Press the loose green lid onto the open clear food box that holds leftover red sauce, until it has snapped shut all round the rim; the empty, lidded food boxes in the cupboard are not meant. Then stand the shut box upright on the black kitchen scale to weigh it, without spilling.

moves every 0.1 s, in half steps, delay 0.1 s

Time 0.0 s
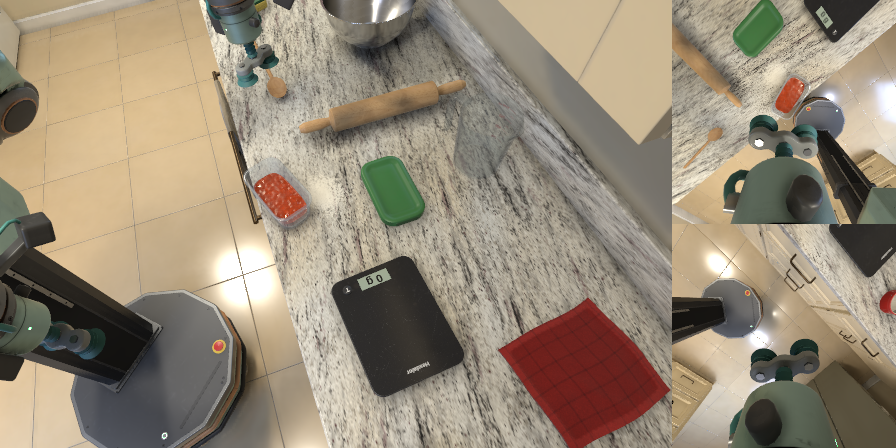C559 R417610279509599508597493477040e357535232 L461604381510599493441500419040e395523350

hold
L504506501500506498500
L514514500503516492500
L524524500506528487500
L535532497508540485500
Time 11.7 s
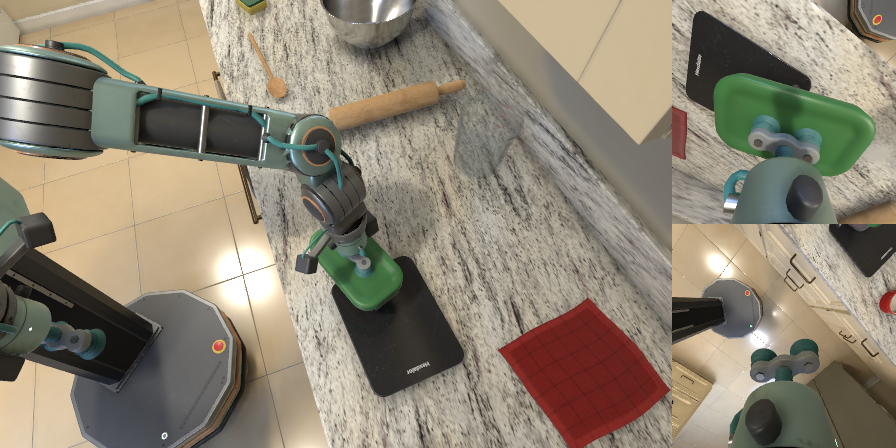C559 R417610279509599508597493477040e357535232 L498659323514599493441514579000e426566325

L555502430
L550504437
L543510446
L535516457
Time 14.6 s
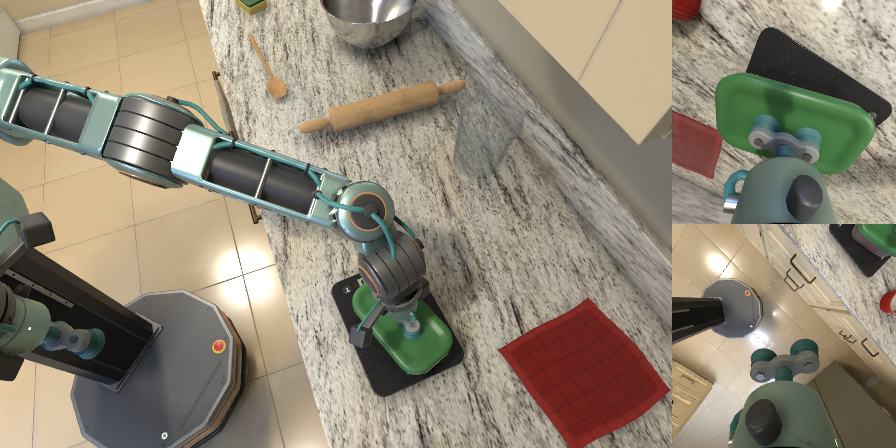C559 R417610279509599508597493477040e357535232 L515667302515599493441515579040e438591334

hold
L496482501
L491462503
L485446506497500491500
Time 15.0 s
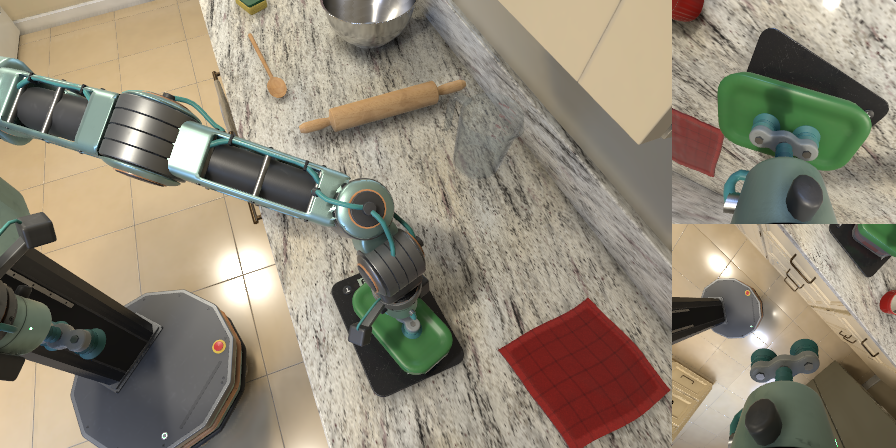C559 R417610279509599508597493477040e357535232 L514665302515599493441515579040e438589333

L476434508493500483500
L464424513491500478500
L455422517490500476500
L456434522492500476500
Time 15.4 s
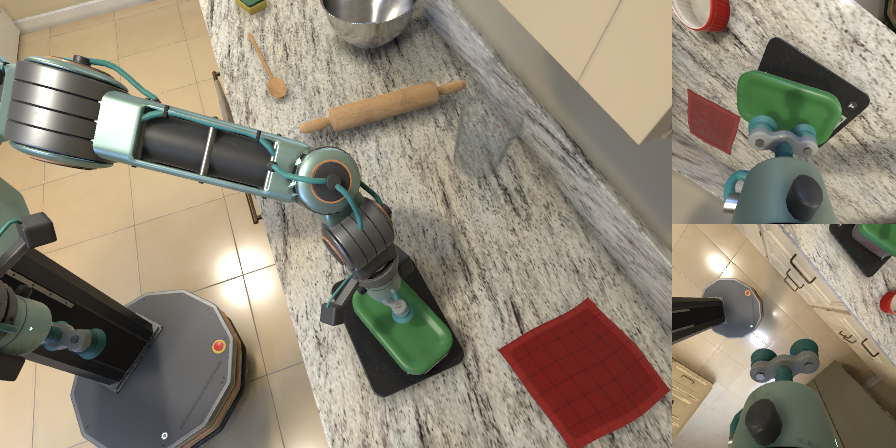C559 R417610279509599508597493477040e357535232 L508650304528595487444527578040e428570325

L460450522493500481500e437432478
L467464517494500485500e454442497
L474476512496500489500e467454505
L485488506e483476505
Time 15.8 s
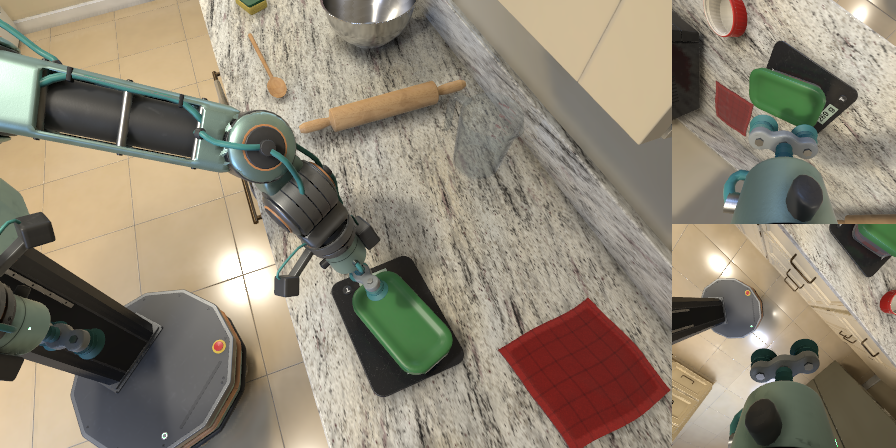C559 R417610279509599508597493477040e357535232 L500639308541589482449539576040e414554320

hold
L500502500
hold
hold
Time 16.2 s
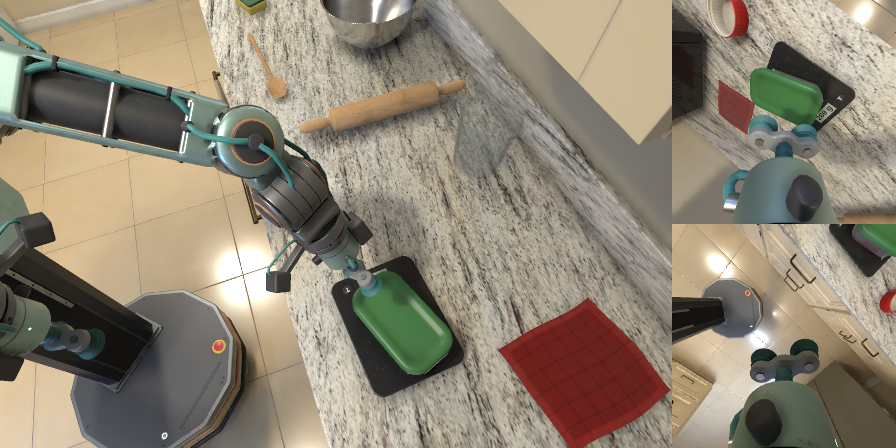C559 R417610279509599508597493477040e357535232 L499639309542589481449540576040e411551320

hold
hold
hold
hold
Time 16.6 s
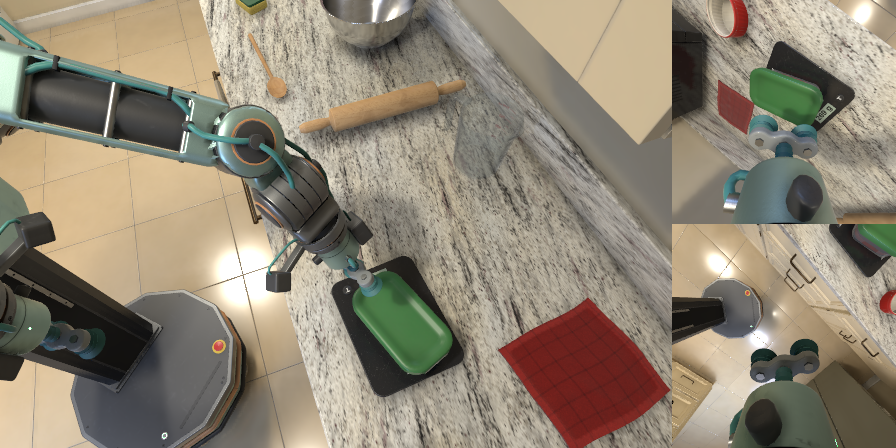C559 R417610279509599508597493477040e357535232 L499639309542589481449540576040e412551320

hold
hold
hold
hold
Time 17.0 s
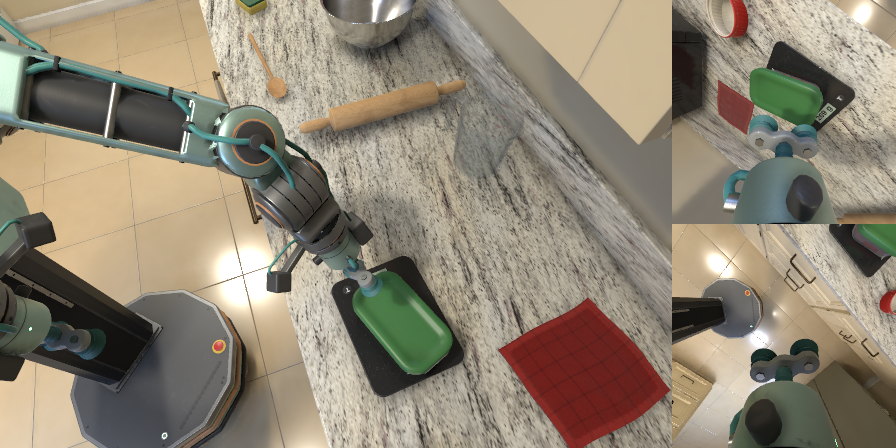C559 R417610279509599508597493477040e357535232 L499639309542589481449540576040e412551320

hold
hold
hold
hold
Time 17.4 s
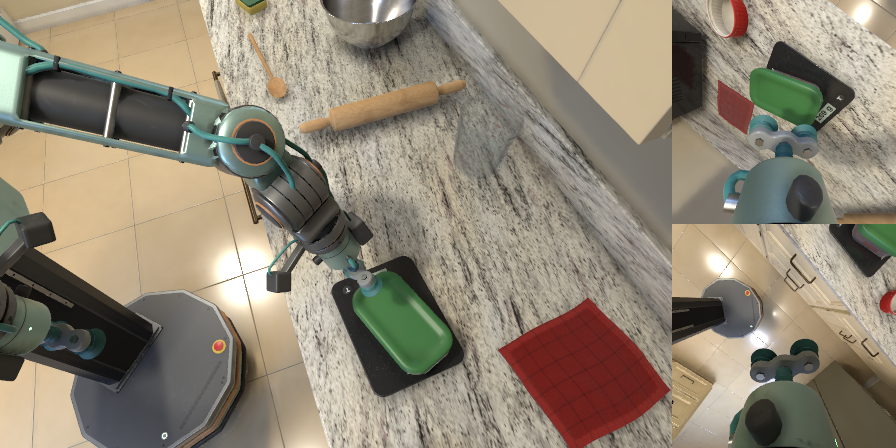C559 R417610279509599508597493477040e357535232 L499639309542589481449540576040e412551320

done
